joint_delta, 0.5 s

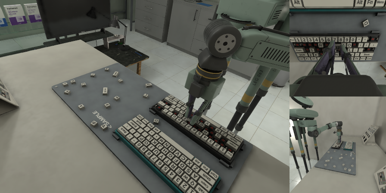R joints -87 100 74 126 -108 -97 -50, 569 135 68, 0 -1 -100, 14 -99 1, 15. Torso joints 618. Camera 949 334 440, -51 -59 -62, -79 60 8

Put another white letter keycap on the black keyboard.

R502495509503508503497498
